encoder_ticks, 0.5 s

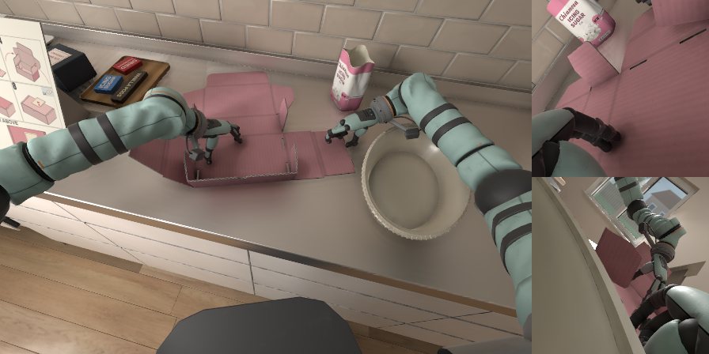R joints 48 47 -29 59 152 -106 -57, 518 -249 13, -4 40 -91, -9 91 40, 34, tips 13 6 92, 13 69 92, 5 37 63. L joints 66 42 -62 93 79 -60 30, 534 39 13, 2 -2 -100, -63 78 -3, 81, tips 13 9 102, 18 -89 104, 3 -89 105. Torso joints 261. Base. Head -7 50. Camera 120 -11 486, 56 -8 -83, -12 -99 1
2595,2588,1715,2721,3780,841,1405,34,13,6,92,13,69,92,5,37,63,2800,2522,1340,3109,2947,1360,2387,81,13,9,102,18,-89,104,3,-89,105,261,0,0,2048,1968,2613

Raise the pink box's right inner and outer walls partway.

2587,2562,1788,2733,3791,795,1464,18,12,12,90,12,69,92,5,37,63,2797,2513,1332,3091,2957,1359,2375,81,15,6,103,18,-89,104,5,-88,108,260,0,0,2048,1968,2613
